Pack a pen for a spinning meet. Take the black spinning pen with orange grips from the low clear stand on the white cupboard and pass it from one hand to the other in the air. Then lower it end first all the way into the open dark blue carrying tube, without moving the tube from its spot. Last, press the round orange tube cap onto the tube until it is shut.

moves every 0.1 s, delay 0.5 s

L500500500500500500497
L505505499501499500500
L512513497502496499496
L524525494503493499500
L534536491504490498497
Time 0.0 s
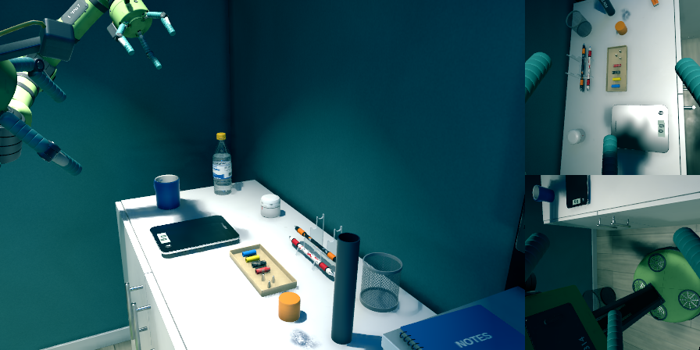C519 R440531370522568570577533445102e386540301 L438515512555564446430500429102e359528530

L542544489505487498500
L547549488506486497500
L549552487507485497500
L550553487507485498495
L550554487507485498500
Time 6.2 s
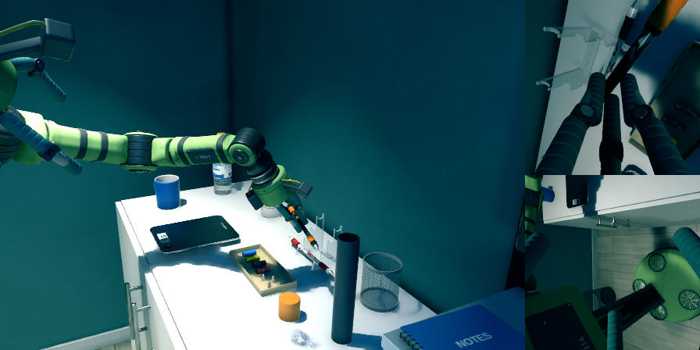C519 R440531370522568570577533445102e386540301 L518608486549586515474531408016e427571506

L453518439503533518500
L456526443503531517500
L461533449503528515500
L468538458503522513500
L475539468502517510500
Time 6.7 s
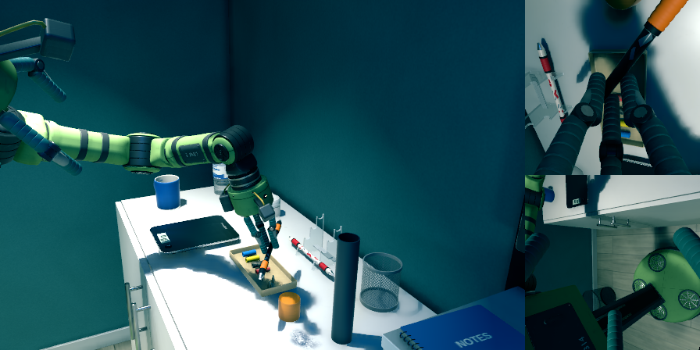C519 R440531370522568570577533445102e386540301 L500610462528596502432522430016e430572502

L483534478501512507500
L489527486500508504500
L494517493
L497509496500502501500
hold
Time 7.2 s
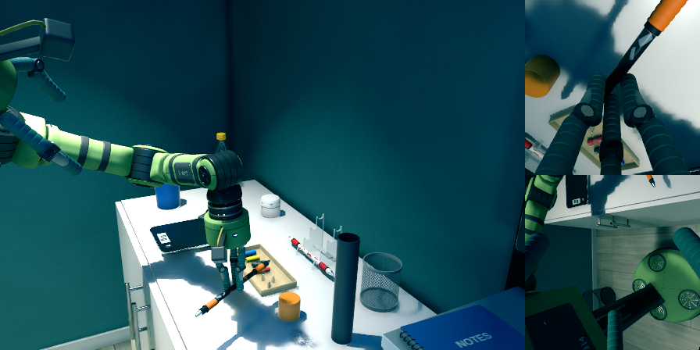C519 R440531370522568570577533445102e386540301 L483621441507600499407506464016e434577492

hold
hold
L499507500
L499513500
L499519500
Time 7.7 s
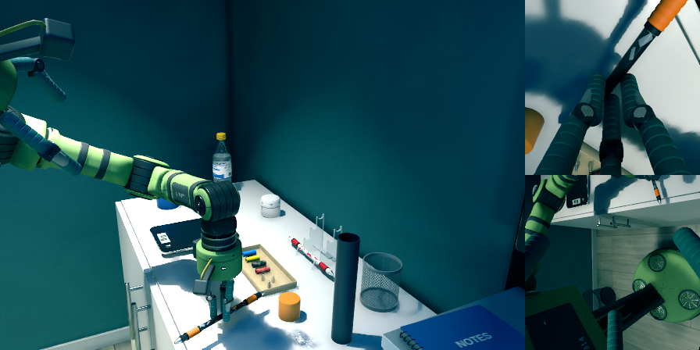C519 R440531370522568570577533445102e386540301 L479631435500600500403500475016e434581488

L499519500
L499517500
L499513500
L500509500
L500505500500500500511
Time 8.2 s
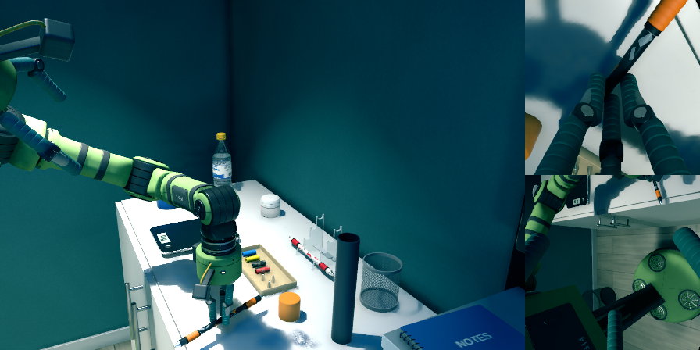C519 R440531370522568570577533445102e386540301 L478633434500600500403500475016e434582488

L500503500
hold
hold
hold
hold
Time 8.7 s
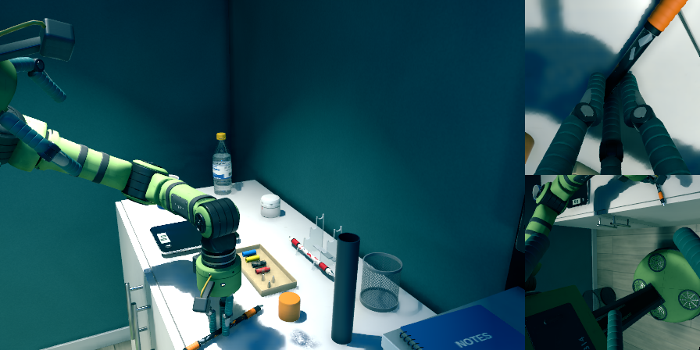C519 R440531370522568570577533445102e386540301 L478639434500600500403500475016e433584487

R500501501500500500495 L500498499500500500504
R503508506500502500500 L500489499
R507518513500503500493 L500476500500500500508
R512531522500506501500 L500460501500498498500
R516541530499508501495 L500446503499496495500
R519549537499510501500 L499436505497493491503
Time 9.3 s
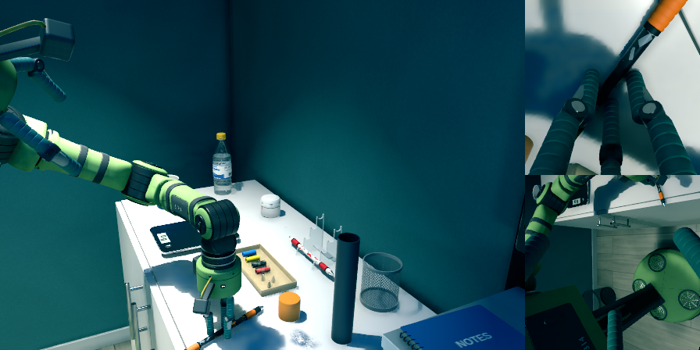C519 R440531370522568570577533445102e386540301 L478639434500600500403500475027e433584487

R520552540499510501494 L498431508495489487505
R521554541500511501500 L497429509493487485500
R521555542500511501495 L496428509491486484500
R522555541500511501500 L496428509488486485500
R522556542500511501495 L496428509485486486504
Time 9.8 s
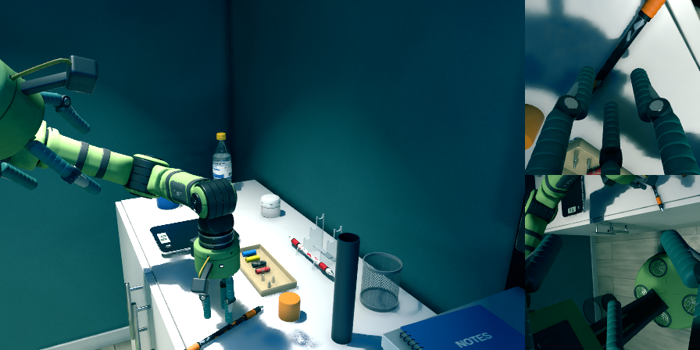C519 R444540377526568568573533440086e387544302 L478627434503600500404502473038e434581489

R522556541500511501500 L496427509483486488500
R521556542499511501495 L496427509481487490500
R521556541499511501500 L496427509478487491500
R522556541499511501495 L495427508477488493504
R522557540500511501500 L495428508475489495500
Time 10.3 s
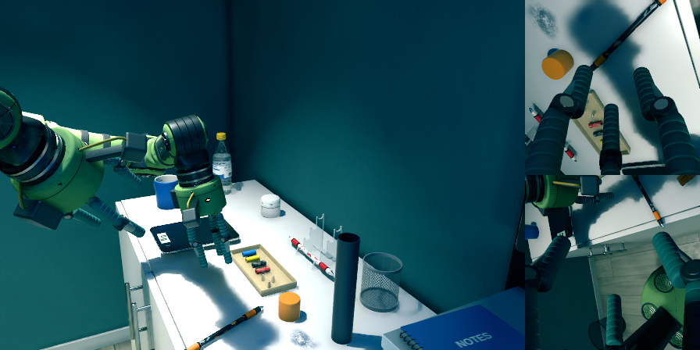C519 R452561393534569563563534430072e393552307 L477599438524597491412517456043e432572498

R522558539500511501496 L495430507475491497500
R521559536500510501500 L496438507477493499500
R521561532500510501500 L497447506480494500500
R520562528499509501500 L497459504484496501500
R519562524499508500496 L498469503487497501503
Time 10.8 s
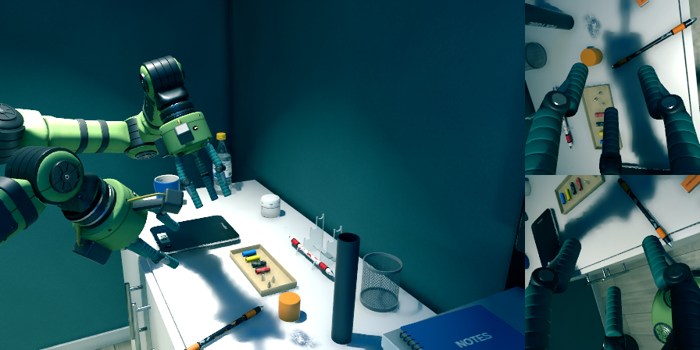C519 R460583409541571557551534421058e400561318 L475570441540587471424513436048e428563507

R517556519500506500500 L499481502
R514550514500505500500
R511539510500504500500
R508529506 L500499499
R505518503
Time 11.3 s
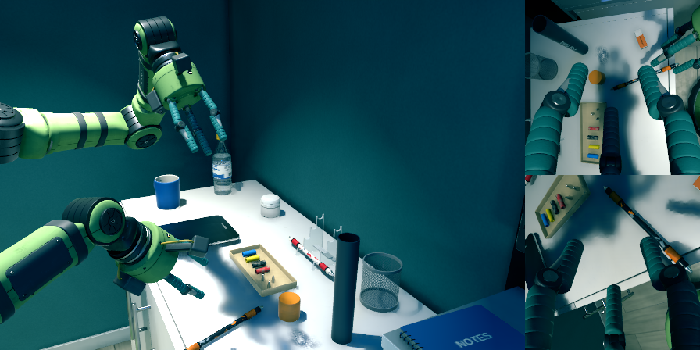C519 R468607423547572552540535415051e404572333 L474548443544575452431495428048e426558511

hold
hold
hold
hold
R503508504500501500469
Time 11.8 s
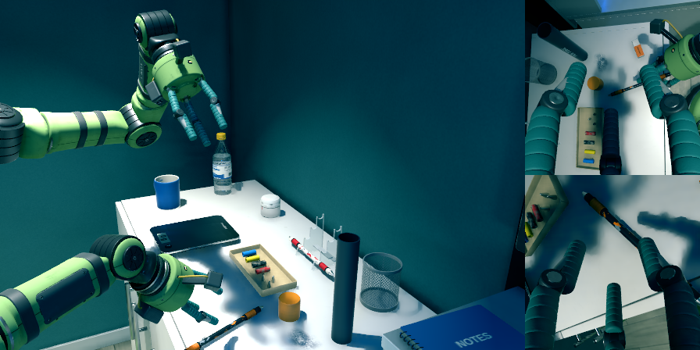C519 R473623428549572549535535413050e404580343 L474544444545573448431491428051e425557512

R507517507
R509524510
R511527511499500500500 L500500501
R509524510
R508521508
R506518506
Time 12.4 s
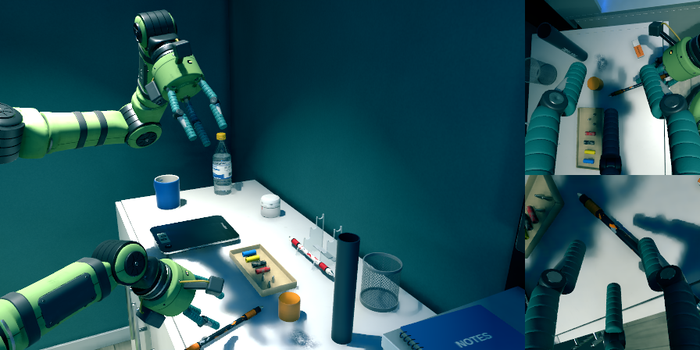C519 R474625428550572549535535413048e403582345 L474544444545573448431491428051e426557512

R506515505
R504510504
R503506503
hold
hold
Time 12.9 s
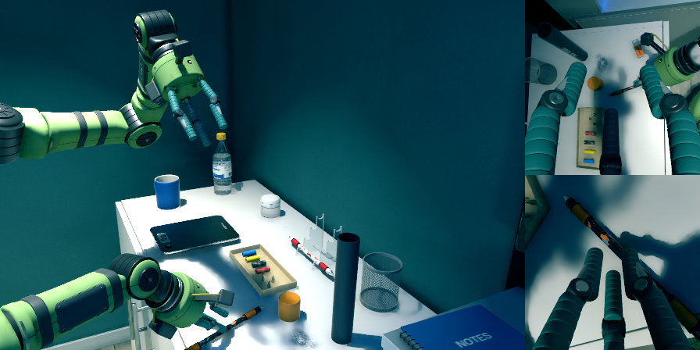C519 R477635432550572548535534413019e403584353 L474544444545573448431491428051e426557512

hold
R501501501500500500481
hold
hold
hold
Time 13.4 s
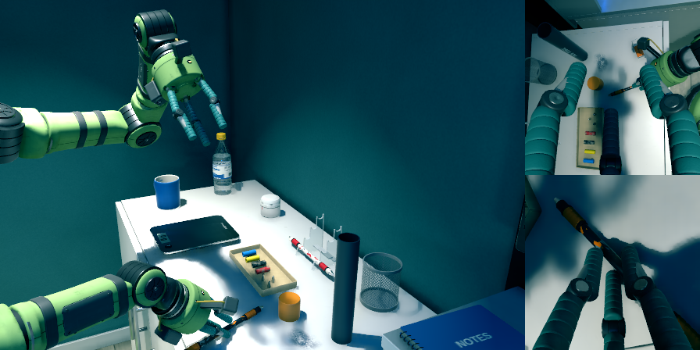C519 R479638434550572548535534413019e403585357 L473544444545573448431491428051e425557512

hold
hold
R499490499
R499480499501500500500
R499468497503499498500e505489482
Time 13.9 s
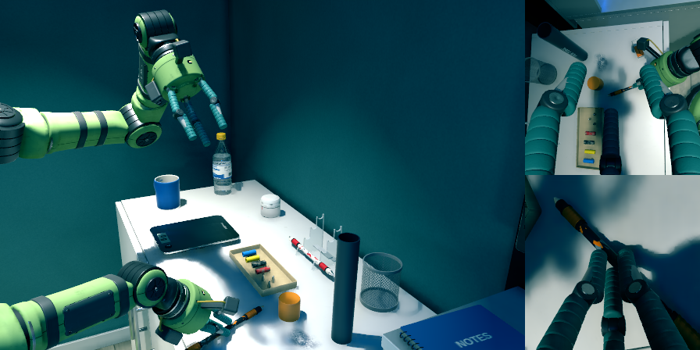C519 R479639434550572548535534413011e403585357 L474544444545573448431491428051e425557512

R498462494505499496500
R496458487510498491500
R494454482515497485500
R492450476520496480500
R490447472524495478500
R489447470526495477500
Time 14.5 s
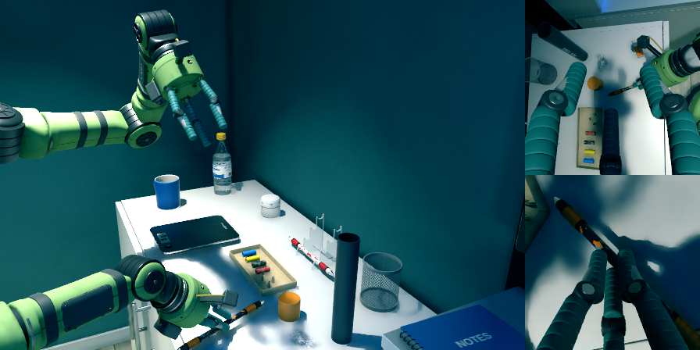C519 R479634434550572549535535413011e403584355 L474544444545573448431491428051e425557512

R489447470526495476500 L499500498
R489448469527495476500 L495498491
R489450469527496476500 L489496481500500500496
R488452468527496477500 L485496467
R488455469526496478500 L484500457500500500496
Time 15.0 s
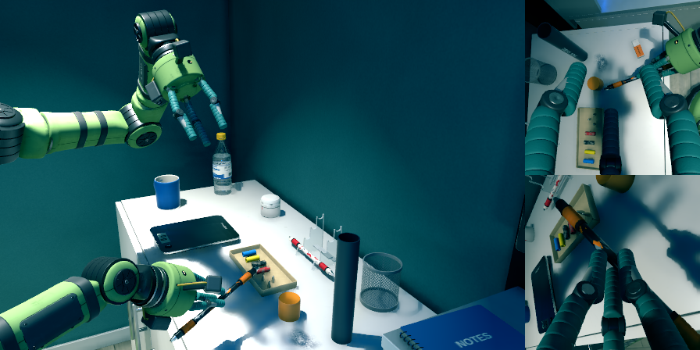C519 R477616427560550563545543422011e399586337 L474544444545573448431491428051e425557512

R489461472523496481500e488498483 L490508455
R491468476520496484500e492499489 L499516460
R493476482515497488500e494501494 L505519470
R495483488511498491500 L507518480
R496489493 L505512489
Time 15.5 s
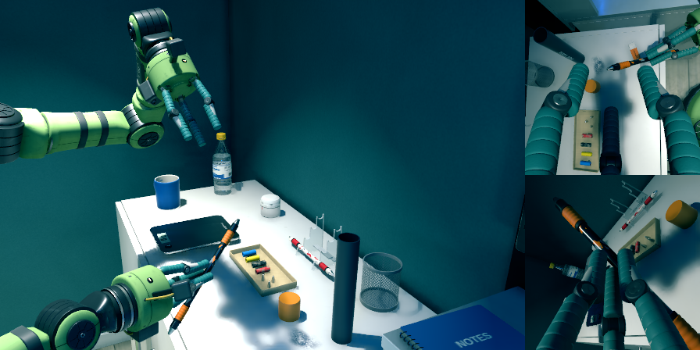C519 R472596415564506576564550442011e387591321 L471544439545573448431491428047e428556509

L503506495
R499497498502500499500
hold
hold
hold
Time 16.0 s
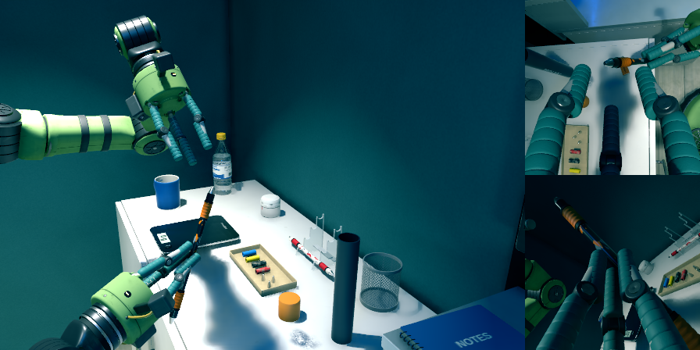C519 R469584406559473576577548458011e384590316 L470548425545573448431491428044e435559500

L505507494500500500492
L509514488500500499488
L513520484
L514521483
L513519485
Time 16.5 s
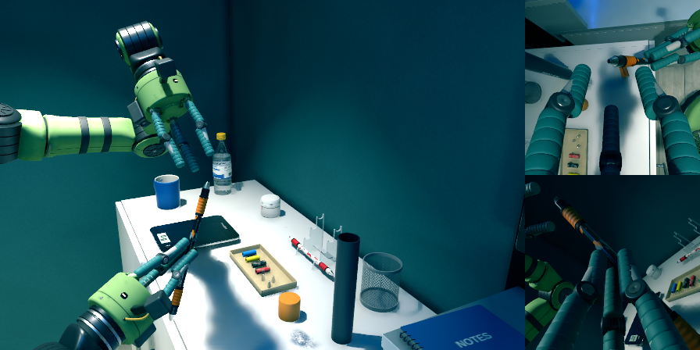C519 R468582405558469576578548460011e384591316 L471550423545573448431491428044e435559500

L510516488
L507511492
L504507495
hold
hold
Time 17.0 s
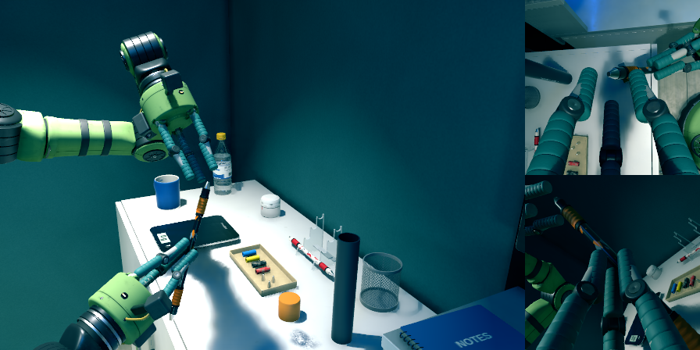C519 R469582405558469576578548460011e384591316 L474555419545573448431491428032e436562498

hold
L499500500499500500468
hold
hold
hold
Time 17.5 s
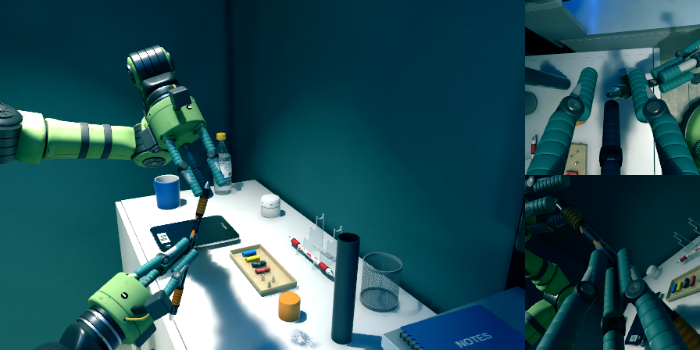C519 R468582405558469576578548460011e384591316 L477559416545573448431491428032e436564496

hold
R500501500
hold
hold
R500501500500500500522
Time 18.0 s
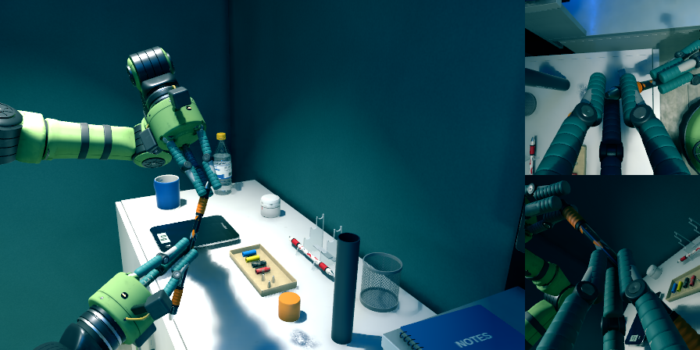C519 R468582405557469576578548460011e384590316 L477559416545572447431491428015e436565496

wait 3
R497501496500500500506
R491504488
R483509476496501502509
R476512463491503506500
R474512456485505512505
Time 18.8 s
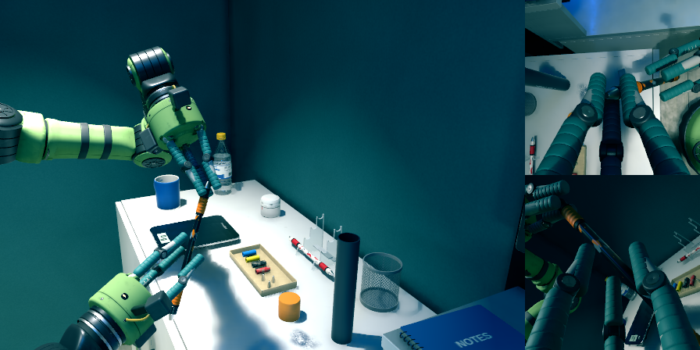C519 R468582405557469576578548460034e384591316 L477559416545572447431491428015e436565496

R476510454479507517500
R479508456475507520506 L505496501501499499500
R481507457474508523500 L513491504503498497500
R482507458474508524504 L525482506505498495500
R482507459475508524500e485439472 L537474509508497493500
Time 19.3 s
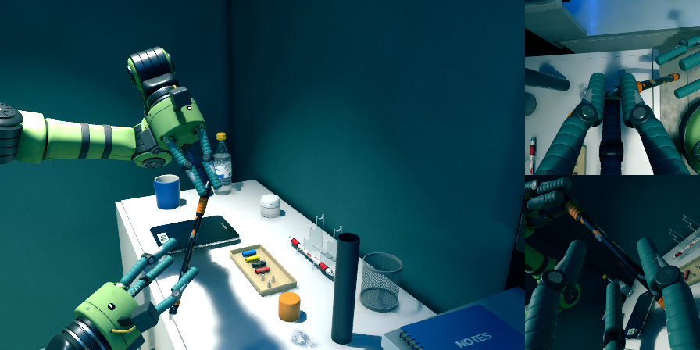C519 R465585399559473576577548458049e379590310 L477559416545572447431490428015e436565496

R483506462477507523504 L546467511510496491500
R485505466480507521500 L552462513512495490500
R488504472484506517500 L555460515513495490500
R491504478488504513500 L557459515514495490500
R494503485492502509500 L559461516514495491500
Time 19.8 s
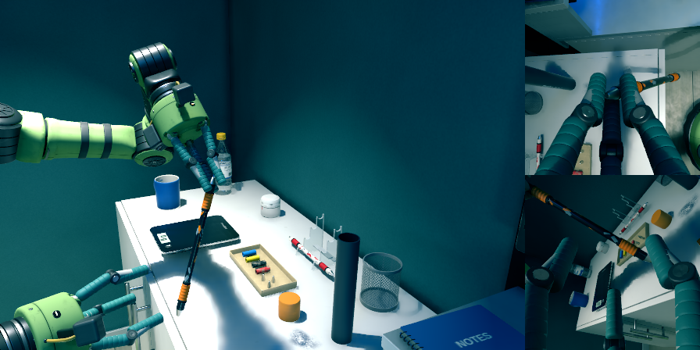C519 R456588382568513572558550436065e366575293 L480557417547572450432494427015e437563495

L561465516513495492500
R498501497498501503500 L562471517512495493500
L563478517510496494500
L559484516508497495500
L553490514507498496500
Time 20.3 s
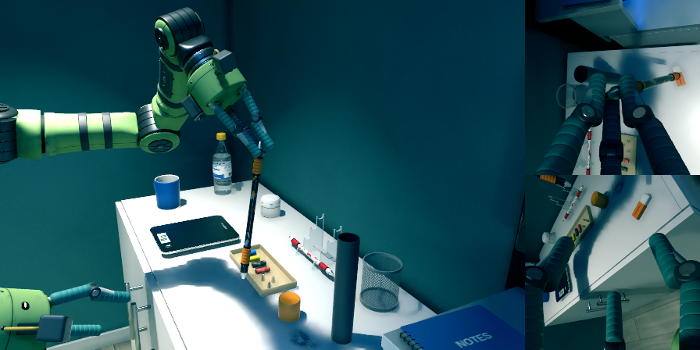C519 R451590369566548558539544419069e363557287 L500543422558573464436513424015e443552485

L544495511505498497500
R500500500 L534497509
L523499506502499498500
hold
hold
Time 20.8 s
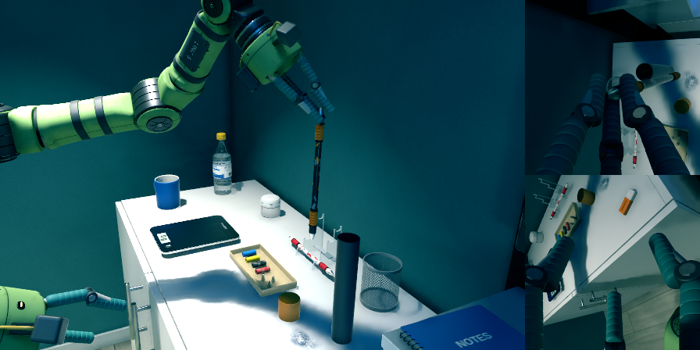C519 R450590367565553555536542417069e363555287 L523532428565573478442529424015e446538473

hold
hold
hold
L500510499501500501500
L500521499502500501500
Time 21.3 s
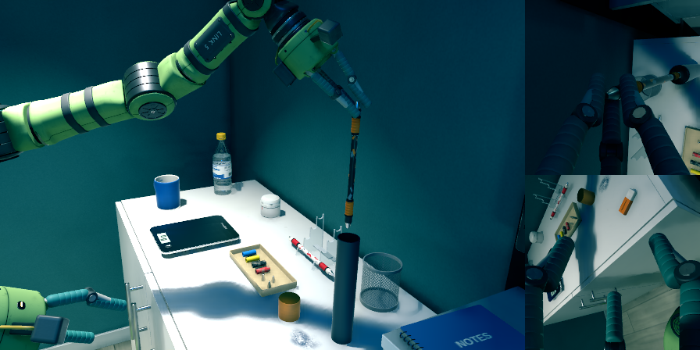C519 R450590367564553555536542417069e363555287 L536531431567572483444534425015e445530464

L500536499
L500547500
L500554500
L499558500
L499558500
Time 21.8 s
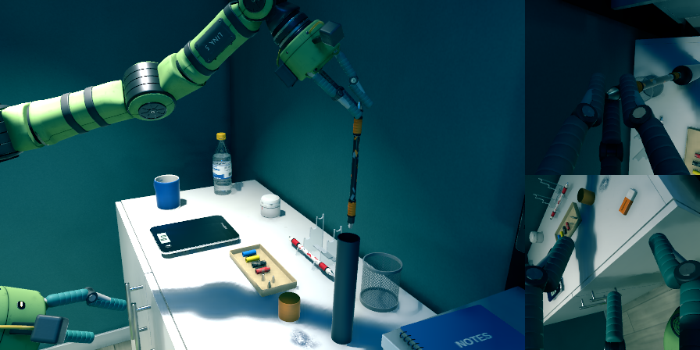C519 R450590367564553555536542417069e363555287 L537532431567572483444535425015e446530464

L499558500
L499557500
L499556500
L499550500
L500543500
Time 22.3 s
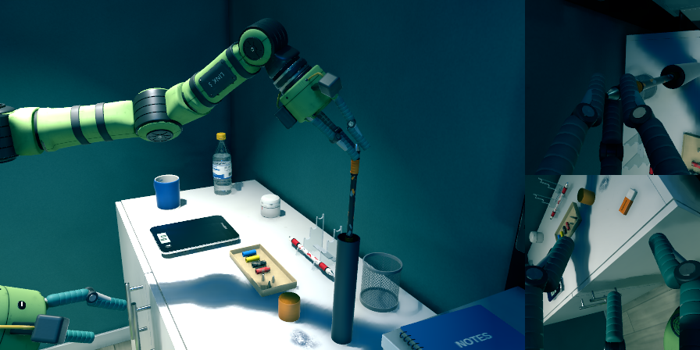C519 R450590367564553555536542417069e363555287 L537551431567572484444536425015e447543471

L500535500e496520505
L500529500e496518503
L499523500
L500519500
L500513500
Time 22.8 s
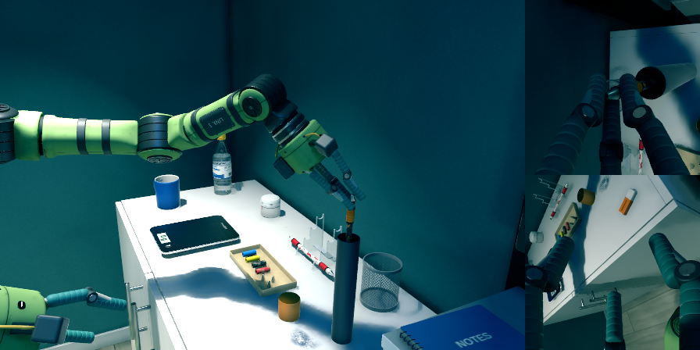C519 R450590367564553555536542417069e363555287 L537572431567572484444536425015e445556477

L500508500500500500510
L500503500500500500506
hold
hold
hold
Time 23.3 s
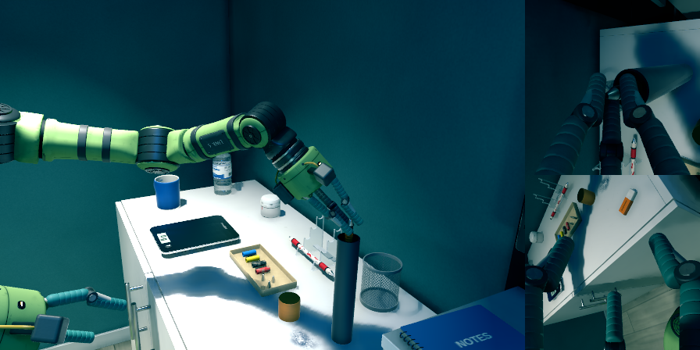C519 R450590367564553555536542417069e363555287 L537583431567572484444536425015e444563478

hold
hold
L496491502500500500507
L489482504500500500520
L476478513500499501500
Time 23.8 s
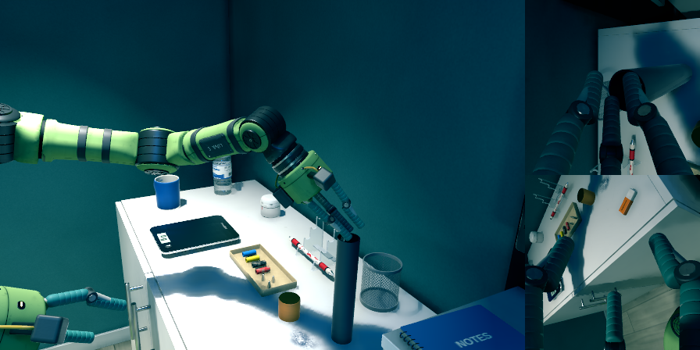C519 R450590367564553555536542417069e363555287 L537584431567572484444536425021e444563479

L462482522500497503516
L451493531501495505500
L446505536501493507510
L449524534501493508500
L457541529501493509500
L469557520501493508500
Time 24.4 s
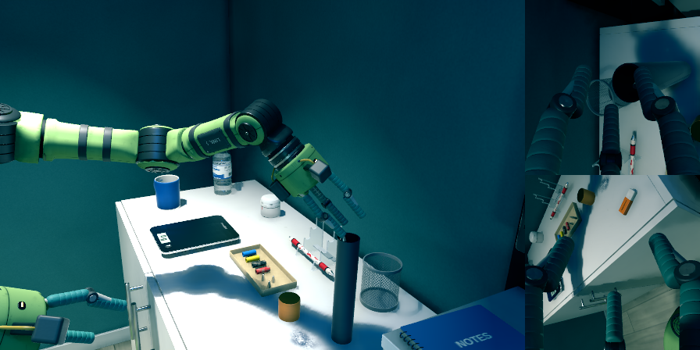C519 R450590367564553555536542417069e363555287 L534580432567572484444536425041e443562481

L479566513501494507505
L487570508500495506500
L490568506500496505500
L492561505500496504500
L493552504500497504500
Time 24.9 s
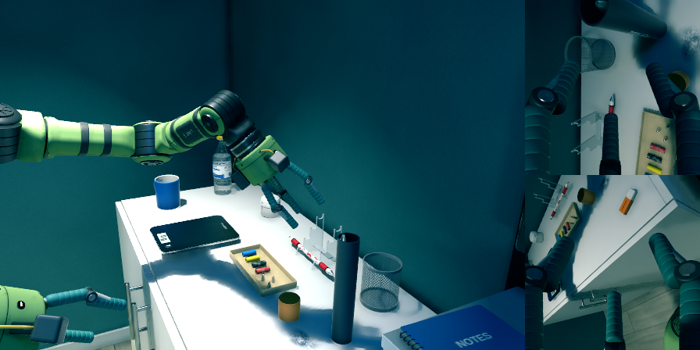C519 R450590367564553555536542417069e363555287 L515583444563577490447532421062e435564498

L495541503
L496531502500498502500
L498518501
hold
L500503500
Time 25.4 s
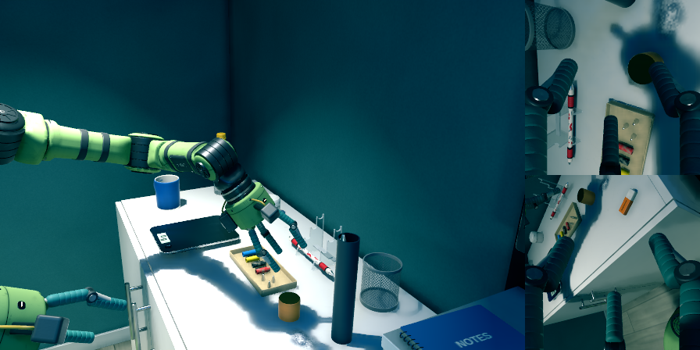C519 R450590367564553555536542417069e363555287 L509608448557582495451529418067e430572502

hold
hold
hold
L502507500
L504515500501500501500
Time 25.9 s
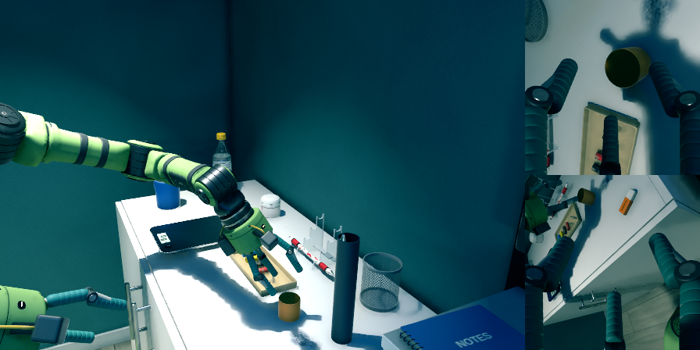C519 R450590367564553555536542417069e363555287 L508620449555584496452527416067e428576502

L507524500
L508529499
L509530499
L508528500
L507522500
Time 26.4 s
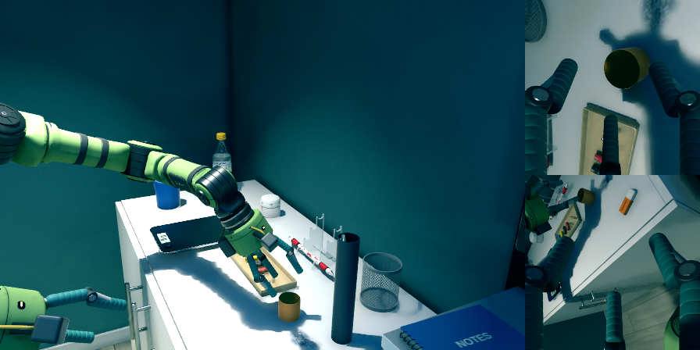C519 R450590367564553555536542417069e363555287 L508621449555584496452527416067e428576502

L505517500
L503511499
hold
L501503500
hold
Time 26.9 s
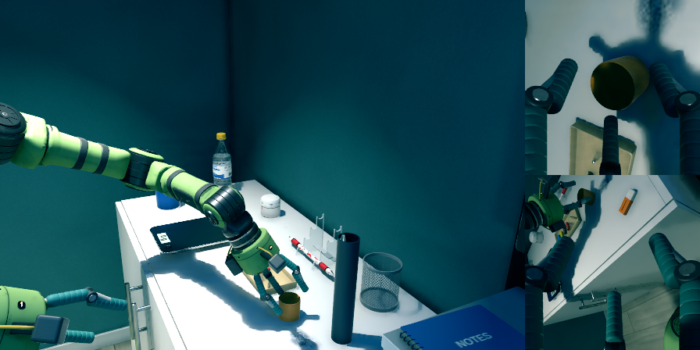C519 R450590367564553555536542417069e363555287 L511632449554584497452527417067e429580498

hold
L500500500500500500460
L500500500500500500460
L500500500500500500460
L499500501500500500460
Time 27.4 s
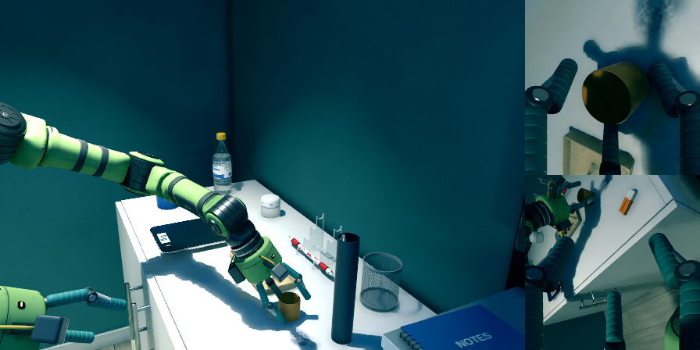C519 R450590367564553555536542417069e363555287 L512636448554584497452527417067e429582496

L500500501500500500490
L500500500500500500490
L500500500500500500490
hold
hold
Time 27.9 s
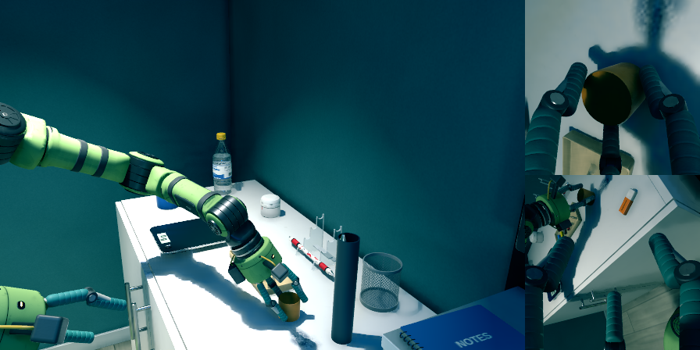C519 R450590367564553555536542417069e363555287 L512636448554584497452527417050e429582496

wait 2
L500490500
L500478500
L501460499500501499500
L502447498499501499500
L504438497499502498500
L506433496499502497500
L507430495499502496500
L507429494499502495500
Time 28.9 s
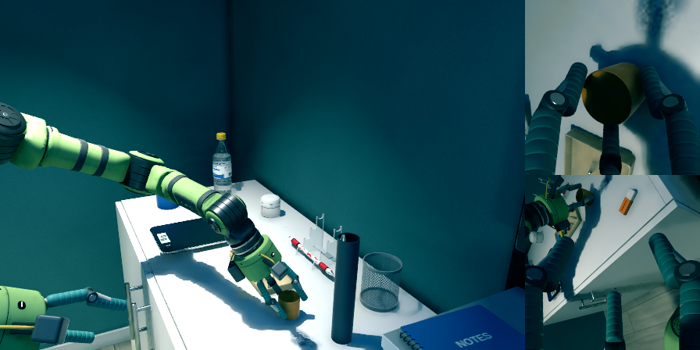C519 R450590367564553555536542417069e363555287 L512633449554584497452527417050e429581497

L507429495500502495500
L508429494500503495500
L511430491499503494500
L517435487499503494500
L527449479499503494500
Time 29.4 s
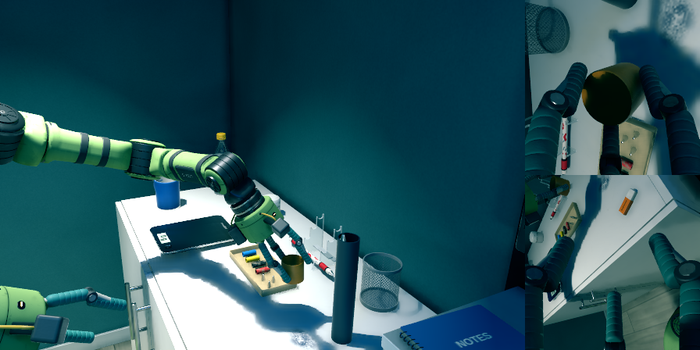C519 R450590367564553555536542417069e363555287 L514610448557582494451528417050e432573499

L536466472499503494500
L540485469499503494500
L538498470
L531504476499502496500
L522505483
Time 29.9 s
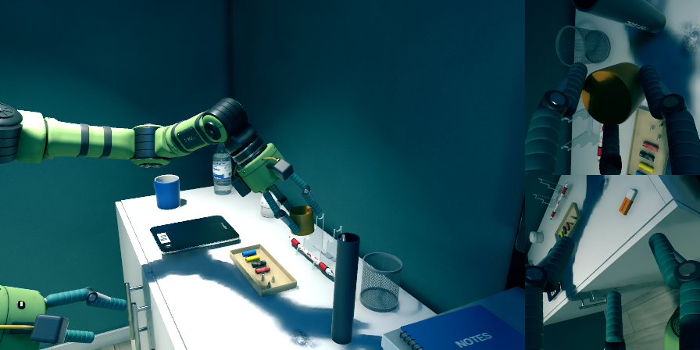C519 R450590367565553555536542417069e363555287 L517583445562578491450531419050e436565496

L513504490
L507502495500500498500
hold
hold
hold
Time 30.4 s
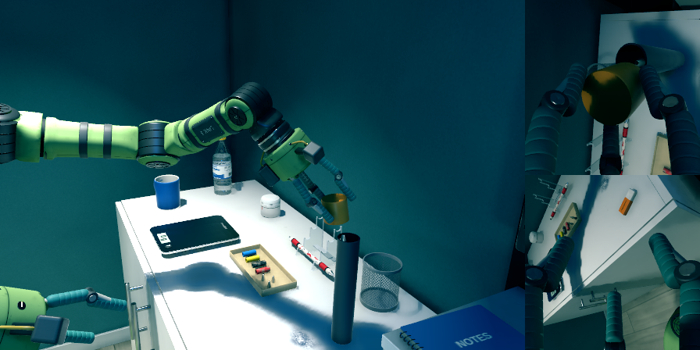C519 R450590367564553555536542417069e363555287 L531575434566574488449533420050e444561481

L500506501
L500511501
L500514501
L500514501499501500500
L500511500
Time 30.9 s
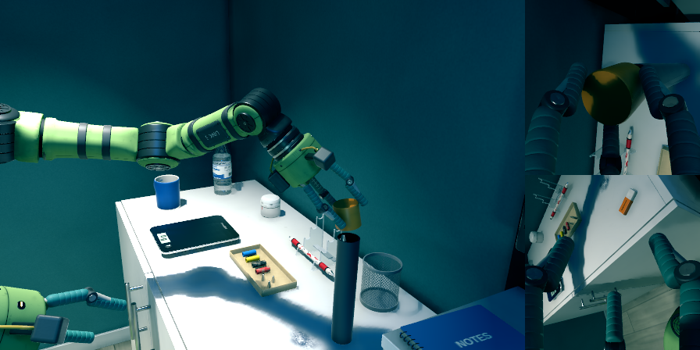C519 R450590367564553555536542417069e363555287 L535576431568572488450534420050e445561478

L500508500
L501505499500500500500
L502504499
L503503499
L503502499
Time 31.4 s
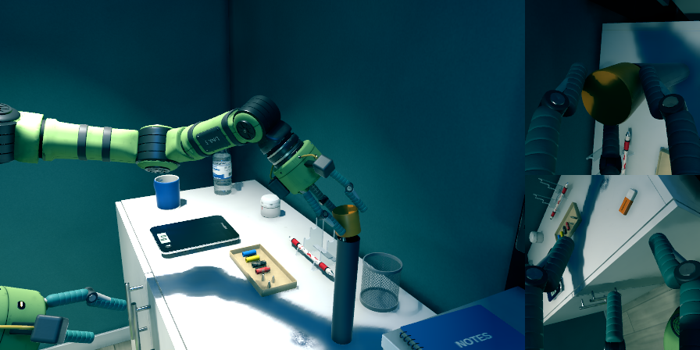C519 R450590367564553555536542417069e363555287 L535580432568572488450534420050e444562479

L502502500500500501500
L501503500500500502500
L501503500501500505500
L502503500501500507500
L503503500502500510500
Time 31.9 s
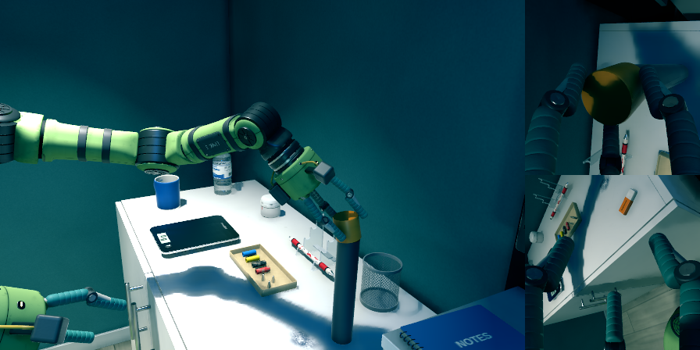C519 R450590367564553555536542417069e363555287 L535582431568572487449533420050e444563479

L502503499502500511500
L502503500502500511500
L501502499502500510500
hold
L500501500
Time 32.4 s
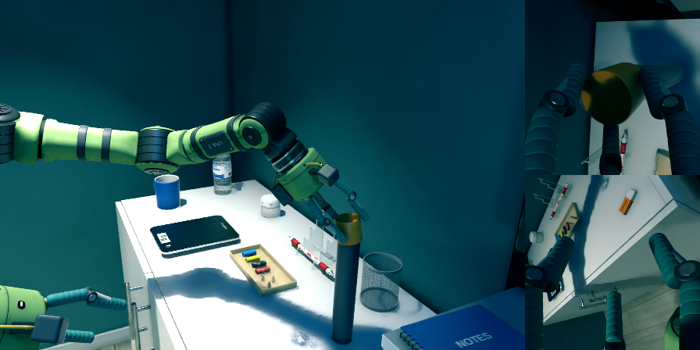C519 R450590367564553555536542417069e363555287 L536583431565575488448532421050e445562477

hold
hold
hold
L500503500
L500505500
